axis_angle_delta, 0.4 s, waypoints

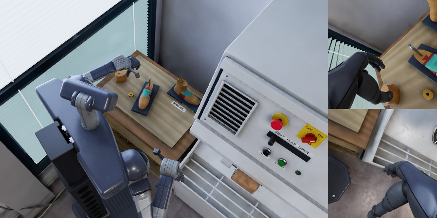R 223 -270 238, -42 0 -91, 91 0 -42, 96, tips 15 -12 123, 21 106 124, 4 106 125, -13 107 122, -28 104 102. L 457 389 190, -5 18 -98, -96 -29 0, 58, tips 15 -11 124, 23 -84 125, 6 -84 125, -10 -40 66, -21 -39 59. Base. Camera -112 -570 1666, 33 38 -86, 81 -59 6

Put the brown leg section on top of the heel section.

right position: 0.0 0.0 0.0
left position: -1.3 3.7 -2.7; rotation: -0.14 -0.07 0.99 25.6; gripper: 5.8; thumb: 0.0 0.0 0.0; index: 0.0 0.0 0.0; middle: 0.0 0.0 0.0; little: 0.0 0.0 0.0
base: 0.0 0.0 0.0
